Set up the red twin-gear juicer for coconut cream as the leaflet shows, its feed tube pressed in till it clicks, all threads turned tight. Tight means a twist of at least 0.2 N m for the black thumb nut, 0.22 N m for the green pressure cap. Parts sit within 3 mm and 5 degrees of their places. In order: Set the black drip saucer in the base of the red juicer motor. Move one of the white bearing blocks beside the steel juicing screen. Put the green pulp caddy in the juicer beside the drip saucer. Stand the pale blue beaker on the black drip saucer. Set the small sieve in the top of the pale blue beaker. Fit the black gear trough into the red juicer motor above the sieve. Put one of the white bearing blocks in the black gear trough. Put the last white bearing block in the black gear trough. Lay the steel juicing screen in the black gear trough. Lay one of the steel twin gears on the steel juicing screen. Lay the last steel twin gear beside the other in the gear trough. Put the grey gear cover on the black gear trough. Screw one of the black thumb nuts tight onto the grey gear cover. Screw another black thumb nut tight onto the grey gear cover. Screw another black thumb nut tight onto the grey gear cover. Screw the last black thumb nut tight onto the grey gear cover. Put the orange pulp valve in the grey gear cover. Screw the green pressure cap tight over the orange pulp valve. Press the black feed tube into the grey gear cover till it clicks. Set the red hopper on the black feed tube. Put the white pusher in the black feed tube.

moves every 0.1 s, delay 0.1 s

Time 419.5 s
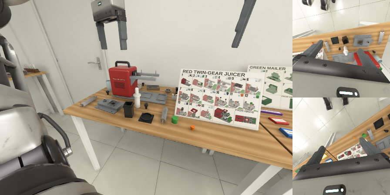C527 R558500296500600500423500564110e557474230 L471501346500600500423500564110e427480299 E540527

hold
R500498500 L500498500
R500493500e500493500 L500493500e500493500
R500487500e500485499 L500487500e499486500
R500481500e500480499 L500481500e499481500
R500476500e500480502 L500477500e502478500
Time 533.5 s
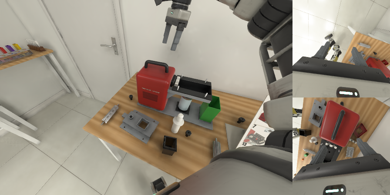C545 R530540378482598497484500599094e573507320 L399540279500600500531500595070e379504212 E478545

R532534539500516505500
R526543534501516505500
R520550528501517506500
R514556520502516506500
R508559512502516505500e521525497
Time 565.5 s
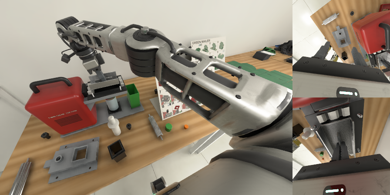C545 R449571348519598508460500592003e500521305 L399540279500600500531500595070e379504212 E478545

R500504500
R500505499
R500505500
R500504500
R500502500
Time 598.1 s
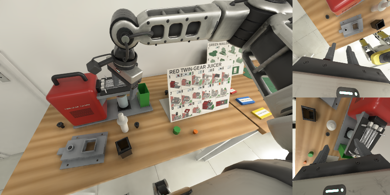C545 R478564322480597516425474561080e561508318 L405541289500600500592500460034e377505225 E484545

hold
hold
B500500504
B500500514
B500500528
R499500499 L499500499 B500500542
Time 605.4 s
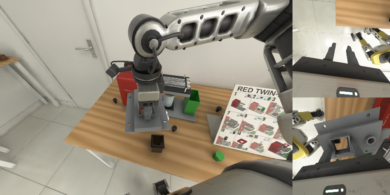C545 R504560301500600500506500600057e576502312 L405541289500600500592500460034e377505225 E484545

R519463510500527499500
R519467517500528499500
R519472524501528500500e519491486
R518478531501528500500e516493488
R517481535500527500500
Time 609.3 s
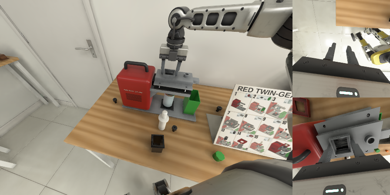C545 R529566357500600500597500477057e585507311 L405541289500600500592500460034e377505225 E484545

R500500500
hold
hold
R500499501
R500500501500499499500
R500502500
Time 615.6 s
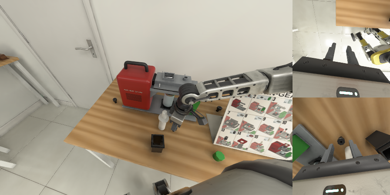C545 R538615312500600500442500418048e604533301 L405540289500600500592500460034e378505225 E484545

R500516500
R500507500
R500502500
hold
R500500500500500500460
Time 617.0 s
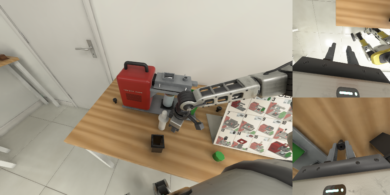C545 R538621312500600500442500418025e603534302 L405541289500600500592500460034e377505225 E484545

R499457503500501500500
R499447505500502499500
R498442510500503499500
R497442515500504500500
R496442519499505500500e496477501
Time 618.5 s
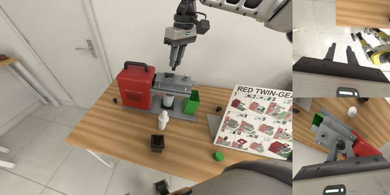C545 R528546355499600499410499456025e583505311 L405541289500600500592500460034e377505225 E484545

R489512553501517499500
R492525540501512499500
R494535527501508500500
R498538514501504500500
R500534505
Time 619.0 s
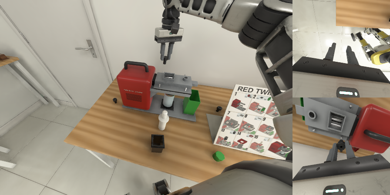C545 R524557373500600499403500475025e569511317 L405541289500600500592500460034e377505225 E484545

R500520501
hold
hold
R501501500
hold
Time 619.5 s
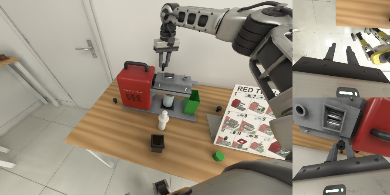C545 R524564374500600500403500475025e569513318 L405541289500600500592500460034e377505225 E484545

hold
hold
R500502499
R500504499501500500500
R500506500
R500507500
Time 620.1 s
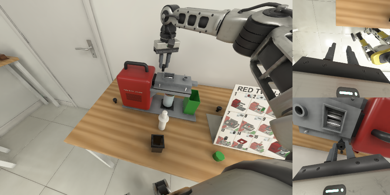C545 R524565374500600501403500475025e570514318 L405541289500600500592500460034e377505225 E484545

R500508500
R500507500
R500506500
R500504500
R500503500
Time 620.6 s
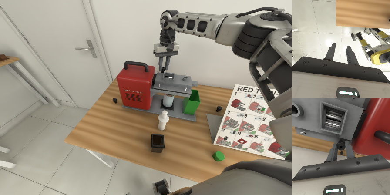C545 R524569374500600501403500475025e571515318 L405541289500600500592500460034e377505225 E484545

hold
hold
R500501500500522500500
R500501500500544500500
R500501500500552500500
R500501499500552500500e499494499
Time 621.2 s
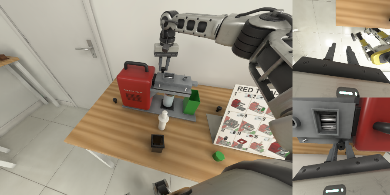C545 R524569374500600501403500526025e570515318 L405541289500600500592500460034e377505225 E484545

R500501499500552500500
R500501499500553500500
R500501500500553500500
R500501500500552500500
R500501499500552500500
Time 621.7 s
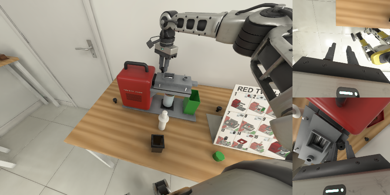C545 R524569374501600500458500591025e569513318 L405541289500600500592500460034e377505225 E484545

R500501499500553500500
R500501500500553500500e498495499
R500501500500552500500
R500501500500552500500
R500501500500552500500
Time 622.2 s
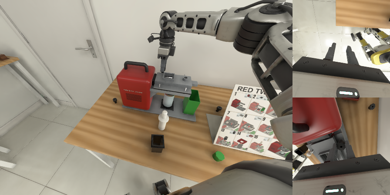C545 R524569374501600500552500586025e569511318 L405541289500600500592500460034e377505225 E484545

R500501500500553500500
R500501500500553500500
R500501500500552500500e498494499
R500501500500552500500
R500501500500553500500
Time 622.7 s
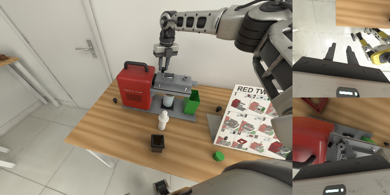C545 R524569374500600499600500505025e568509317 L405541289500600500592500460034e377505225 E484545

R500501500500553500500
R500501500500552500500
R500501500500552500500
R500501500500552500500
R500501500500552500500
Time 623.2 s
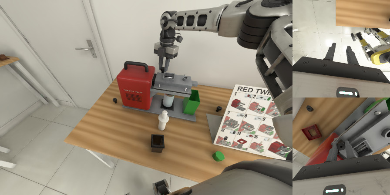C545 R524569374499600500560500420025e568508317 L405541289500600500592500460034e377505225 E484545

R500501500500553500500e497492498
R500501500500553500500
R500501500500552500500
R500501500500549500511
R500501500500531500500
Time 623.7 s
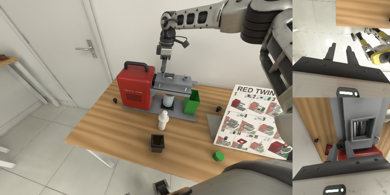C545 R524569374499600500468500405030e566504316 L405541289500600500592500460034e377505225 E484545

R500500501500507500500
R500499500500479500500
R500500500500457500500
R500500500500448500500
R500500500500446500500
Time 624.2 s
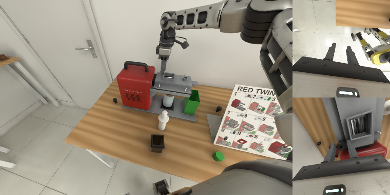C545 R524570374499600500492500400036e567506316 L405541289500600500592500460034e377505225 E484545

R500500501500446500500
R500500501500446500500
R500500500500445500500
R500500500500445500500e501501499
R500500499500446500500
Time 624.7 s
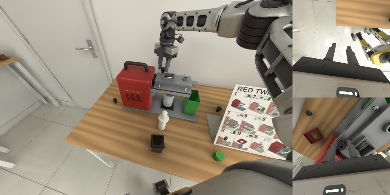C545 R524570374500600499586500449036e568509317 L405541289500600500592500460034e377505225 E484545

R499499500500446500500
R500500500500446500500
R500501500500446500500
R500500500500445500500
R500500500500445500500
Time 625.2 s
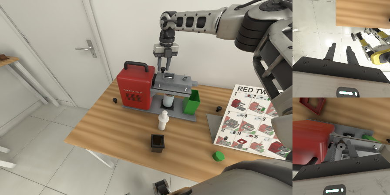C545 R524569374501600499589500546036e568511318 L405541289500600500592500460034e377505225 E484545

R500500500500446500500
R500500500500446501500
R500500500500446501500e502501500
R501500500500446500500
R500500500500446500500
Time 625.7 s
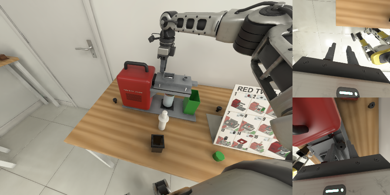C545 R524569374500600500519500598036e569513318 L405541289500600500592500460034e377505225 E484545

R500501500500446500500
R500500500500445500500
R500499500500445500500
R500500500500446500500
R500500500500446500500e501499499
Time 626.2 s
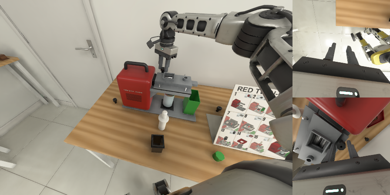C545 R524569374500600500420500560036e570515318 L405541289500600500592500460034e377505225 E484545

R500500500500445500500
R499499500500445500500
R500501500500446500500
R501501500500450500500
R500500500500468500500
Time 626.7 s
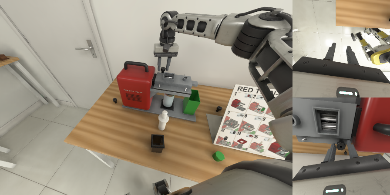C545 R524569374500600500406500466036e570516318 L405541289500600500592500460034e377505225 E484545

hold
hold
hold
R500500500500500500465
hold
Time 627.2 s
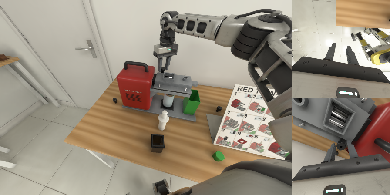C545 R524569374500600500410500457033e570516318 L405541289500600500592500460034e377505225 E484545

hold
hold
R500500500500504500500
R500500500500522500500
R500500500500543500500
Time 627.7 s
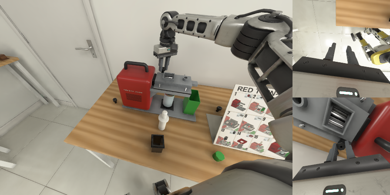C545 R524569374500600500405500469025e570516318 L405541289500600500592500460034e377505225 E484545

R500500500500553500500
R500500500500554500500e499494499
R500500500500554500500
R500500500500554500500
R500500500500554500500
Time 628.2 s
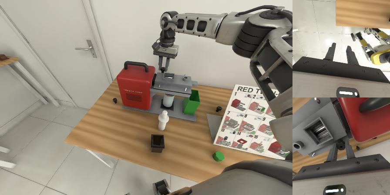C545 R524569374500600501429500570025e570514318 L405541289500600500592500460034e377505225 E484545

R500500500500555500500
R500500500500555500500
R500500500500554500500
R500500500500554500500e498495499
R500500500500555500500
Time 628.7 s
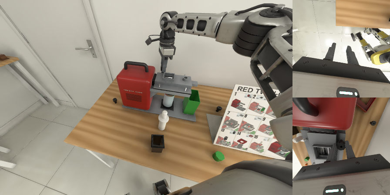C545 R524569374500600500512500599025e569513318 L405541289500600500592500460034e377505225 E484545

R500500500500555500500
R500500500500554500500
R500500500500554500500
R500500500500555500500e498494499
R500500500500555500500
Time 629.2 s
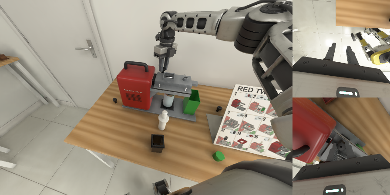C545 R524569374501600500591500542025e568511317 L405541289500600500592500460034e377505225 E484545

R500500500500554500500
R500500500500554500500
R500500500500554500500
R500500500500554500500
R500500500500555500500e499493497
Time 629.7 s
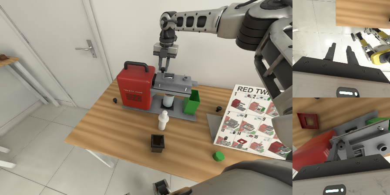C545 R524570374500600499584500446025e568509317 L405541289500600500592500460034e377505225 E484545

R500500500500555500500
R500500500500555500500
R500500500501554500500
R500500500501554500500
R500500500500554500500
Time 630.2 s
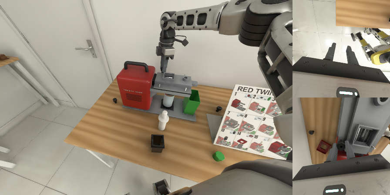C545 R524570374500600500488500401025e567506316 L405541289500600500592500460034e377505225 E484545

R500500500500551500511
R500500500500532500500
R500500500500512500500
hold
R500500500500496500500
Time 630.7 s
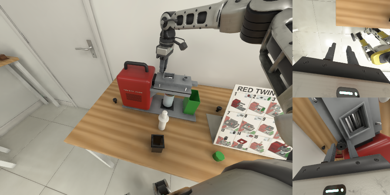C545 R524570374500600500451500413036e566505316 L405541289500600500592500460034e377505225 E484545

R500500500500477500500
R500500500500457500500e501501500
R501500500500447500500
R500500500501446500500
R500501500500446500500
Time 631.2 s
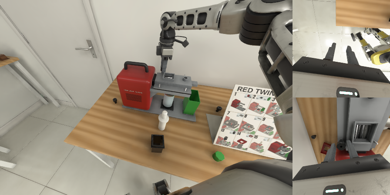C545 R524570374500600500531500405036e567506316 L405541289500600500592500460034e377505225 E484545

R500500500500446500500
R500500500500446500500
R500500500500445500500
R500500500500445500500
R500500500500446500500
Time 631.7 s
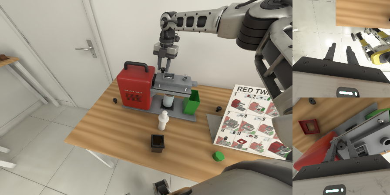C545 R524570374500600499594500467036e568510317 L405541289500600500592500460034e377505225 E484545

R500500500500446500500
R500500500500446500500e500501500
R500500500500446500500
R500500500500445500500
R500500500500445500500
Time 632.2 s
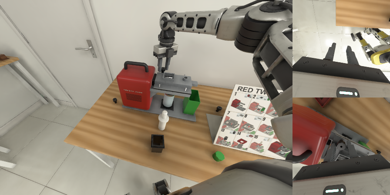C545 R524570374501600500578500562036e569511318 L405541289500600500592500460034e377505225 E484545

R500500500500446501500
R500500500500446501500
R500500500500446500500
R500500500500446500500
R500500500500446500500e500500500
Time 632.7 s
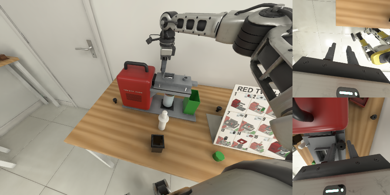C545 R524570374500600500479500598036e570514318 L405541289500600500592500460034e377505225 E484545

R500500500500445500500
R500500500500445500500
R500500500500446500500
R500500500500446500500
R500500500500446500500
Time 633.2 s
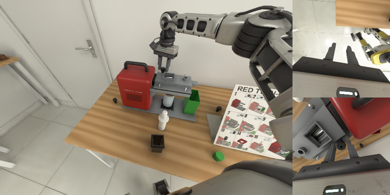C545 R524569374500600500410500543036e570515318 L405541289500600500592500460034e377505225 E484545

R500500500500446500500
R500500500500445500500
R500501500500449500500e500500500
R500500500500468500500
hold
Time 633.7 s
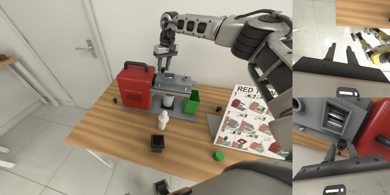C545 R524569374500600500410500457036e570516318 L405541289500600500592500460034e377505225 E484545

R500500500
hold
R500501500500500500465
hold
R500500500
hold
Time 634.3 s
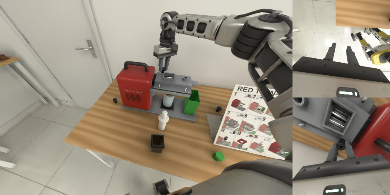C545 R524570374500600500410500456025e570516318 L405541289500600500592500460034e377505225 E484545

R500500500500504500500
R500500500500523500500
R500500500500543500500
R500500500500552500500
R500500500500554500500
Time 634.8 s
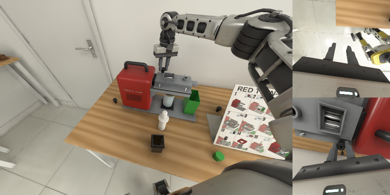C545 R524570374500600500400500508025e570516318 L405541289500600500592500460034e377505225 E484545

R500500500500554500500
R500500500500554500500e499495499
R500500500500554500500
R500500500500555500500
R500500500500555500500
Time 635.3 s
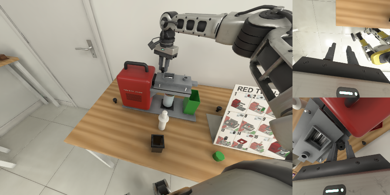C545 R524570374500600500445500583025e570514318 L405541289500600500592500460034e377505225 E484545

R500500500500554500500
R500500500500554500500e498494499
R500500500500555500500
R500500500500555500500
R500500500500554500500
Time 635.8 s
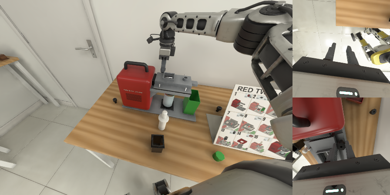C545 R524570374500600500542500591025e569512318 L405541289500600500592500460034e377505225 E484545

R500500500500554500500
R500500500500554500500
R500500500500555500500
R500500500500555500500e499494498
R500500500500554500500
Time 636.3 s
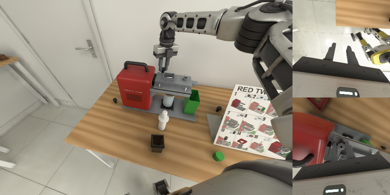C545 R524570374500600500599500512025e568510317 L405541289500600500592500460034e377505225 E484545

R500500500500554500500
R500500500500554500500
R500500500500555500500
R500500500500555500500
R500500500500554500500e497492498
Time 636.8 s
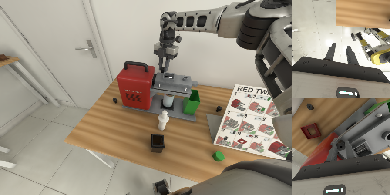C545 R524570374500600500563500422025e568508317 L405541289500600500592500460034e377505225 E484545

R500500500500554500500
R500500500500555500500
R500500500500555500500
R500500500500550500511
R500500500500531500500
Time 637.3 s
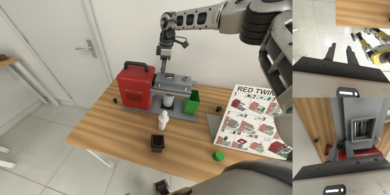C545 R524570374500600500460500408033e566505316 L405541289500600500592500460034e377505225 E484545

R500500500500512500500
hold
R500500500500496500500
R500500500500477500500
R500500500500457500500
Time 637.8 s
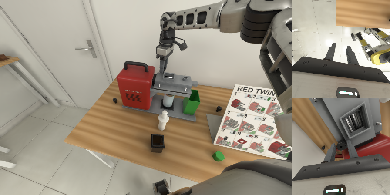C545 R524570374500600500463500407036e566505316 L405541289500600500592500460034e377505225 E484545

R500500500500448500500
R500500500500446500500
R500500500500445500500
R500500500500446500500
R501500500500446500500e501502500
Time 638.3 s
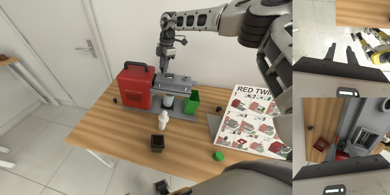C545 R524570374500600500558500419036e568508317 L405541289500600500592500460034e377505225 E484545

R500500500500445500500
R500500500500445500500
R500500500500446500500
R500500500500446500500
R500500500500446500500
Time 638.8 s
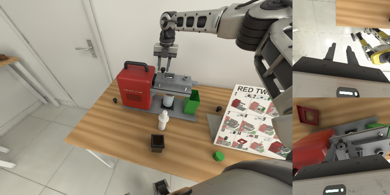C545 R524569374500600500600500507036e568510317 L405541289500600500592500460034e377505225 E484545

R500500500500446500500
R500501500500446500500
R500500500500445501500e502501500
R500500500500445500500
R500500500500446500500
